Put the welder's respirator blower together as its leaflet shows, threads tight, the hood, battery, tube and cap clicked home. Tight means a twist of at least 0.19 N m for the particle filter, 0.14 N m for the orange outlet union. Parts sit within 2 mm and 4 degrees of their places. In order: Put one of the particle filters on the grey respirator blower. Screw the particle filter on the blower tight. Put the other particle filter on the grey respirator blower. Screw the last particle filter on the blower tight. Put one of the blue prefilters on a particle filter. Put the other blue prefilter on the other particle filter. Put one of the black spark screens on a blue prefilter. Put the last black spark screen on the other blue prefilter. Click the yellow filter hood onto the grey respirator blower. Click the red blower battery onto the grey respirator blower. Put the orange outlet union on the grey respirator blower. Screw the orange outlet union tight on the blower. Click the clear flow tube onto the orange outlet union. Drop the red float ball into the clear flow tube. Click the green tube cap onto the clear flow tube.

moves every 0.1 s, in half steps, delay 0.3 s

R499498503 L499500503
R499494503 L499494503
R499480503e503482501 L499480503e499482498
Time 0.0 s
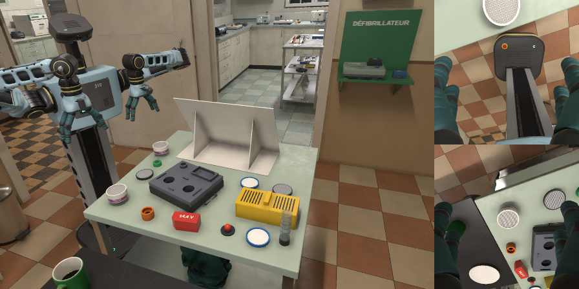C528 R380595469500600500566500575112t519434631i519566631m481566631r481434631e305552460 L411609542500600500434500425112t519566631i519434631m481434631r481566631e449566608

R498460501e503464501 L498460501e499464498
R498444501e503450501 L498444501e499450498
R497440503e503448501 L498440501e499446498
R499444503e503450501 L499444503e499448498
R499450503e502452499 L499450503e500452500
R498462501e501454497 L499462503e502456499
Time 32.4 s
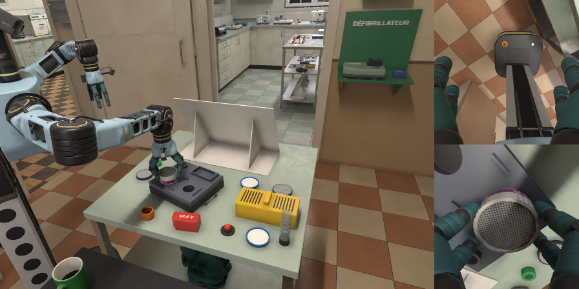C528 R447636461500600500400500494052t519466630i519534631m481535631r481466631e412568394 L365594547500600500557500418112t519566631i519434631m481434631r481566631e311550599

R498502501499642498500
R498502501499642498500
R498502501500642500500e500492504
R498502501500642500500
R498502501500642500500
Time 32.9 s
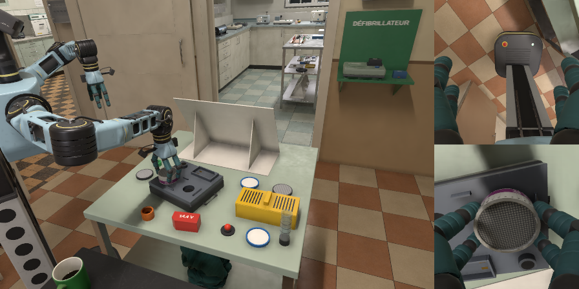C528 R447636461500600500451500587052t519466630i519534631m481535631r481466631e412568394 L365594547500600500557500418112t519566631i519434631m481434631r481566631e311551599

R498504501498640501500
R498504501498640501500
R498504501500642500500
R498504501500642500500
R497504499500642500500
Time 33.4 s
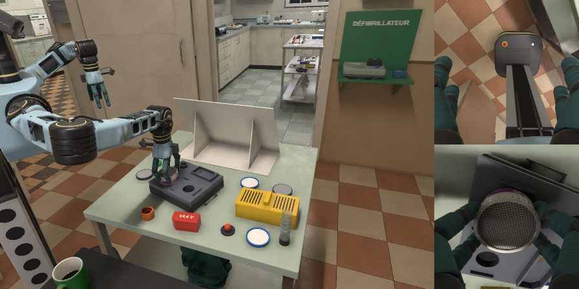C528 R447636461500600500539500592052t519466630i519534631m481535631r481466631e412568394 L365594547500600500557500418112t519566631i519434631m481434631r481566631e311551599

R497504499500642500500e502498504
R497504499500642500500
R497506499500640500500
R497506499500636500500
R497506499501626502500
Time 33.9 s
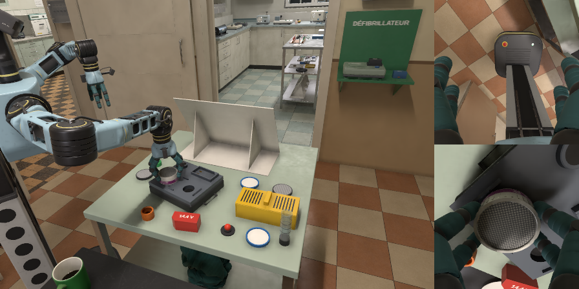C528 R447637461500600500599500515052t519466630i519534631m481535631r481466631e412568394 L365594547500600500557500418112t519566631i519434631m481434631r481566631e311551599

R497504499501604502500
R497504499500578500500
R497504499500546500500
hold
hold
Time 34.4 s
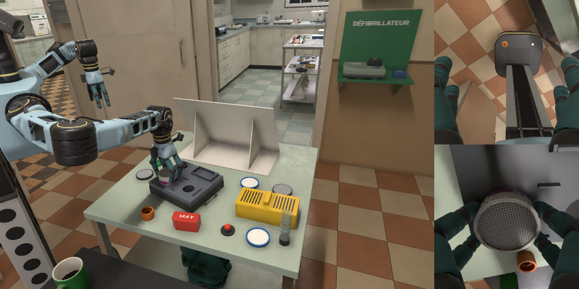C528 R447637461500600500574500433052t519466630i519535631m481535631r481466631e413568394 L365594547500600500557500418112t519566631i519434631m481434631r481566631e311551599

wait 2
Rt500518496i500473493m500472493r500527493
Rt500499500i500499500m500501500r500501500
Rt500498500i500502500m500502500r500498500
Rt500496500i500504500m500504500r500496500
R497504499500502500500t500490500i500509500m500509500r500490500
Rt500488501i500511500m500511500r500488500
Rt500493501i500507500m500506500r500492500
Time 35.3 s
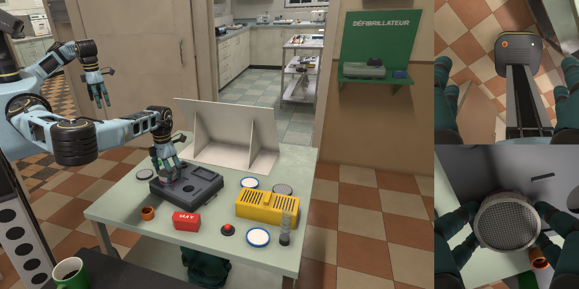C528 R447637461500600500564500423057t519464630i519537631m481537631r481464631e413568394 L365594547500600500557500418112t519566631i519434631m481434631r481566631e311551599

Rr500497500
R498488501
R497468499t500501500i500499500
R495440504500496500500e498486501
R489410514500486500500e502480506
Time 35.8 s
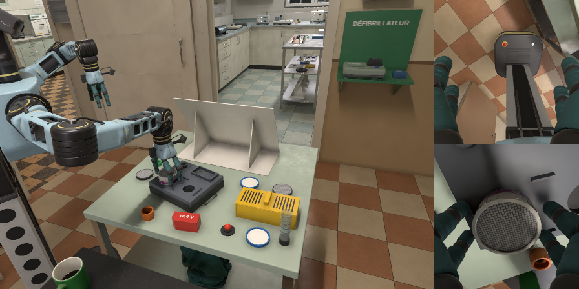C528 R447638461500600500563500422077t519453631i519546631m481546631r481453631e413568394 L365594547499600500557500418112t519566631i519434631m481434631r481566631e311551599

R472400536500466500500e512470519
R452408565500440500500e524462535
R433434592498414501500e537450560
R423460610498398501500
R422478621498388501500
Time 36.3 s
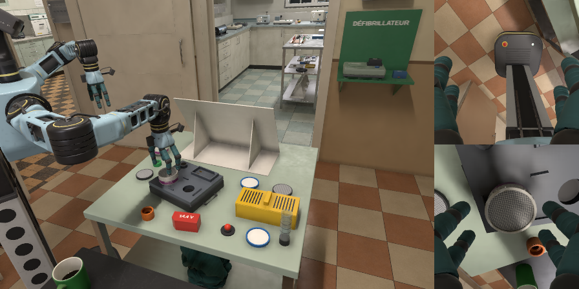C528 R446625463500600500568500427076t519454631i519546631m481546631r481453631e412566394 L365594547499600500557500418112t519566631i519434631m481434631r481566631e311551599

R428488630501382502500
R439492636501380502500
R454492640502380504500e536466637
R469492644502380504500
R484492649503380501500
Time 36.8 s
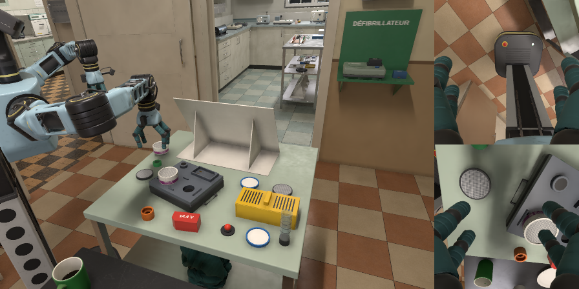C528 R432616485501600499599499488076t519454631i519546631m481546631r481453631e421556410 L365594547499600500557500418112t519566631i519434631m481434631r481566631e311551599

R492504647503384501500
R499524642503390501500e500520640
R499554618503408501500e495534620
R499586583504434500500e496546587
R499596548504460498500e498548555
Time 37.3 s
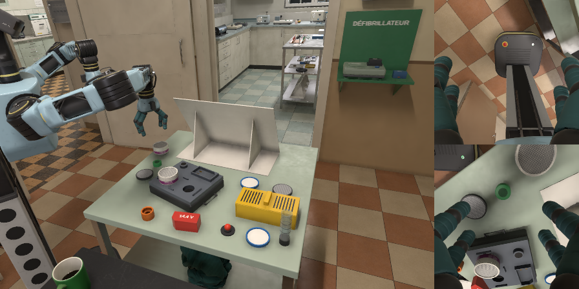C528 R427614515500600498574501567076t519454631i519546631m481546631r481453631e426552439 L365594547499600500557500418112t519566631i519434631m481434631r481566631e311551599

R498586520e500540530
R499560507
R497534499
R499514498
hold
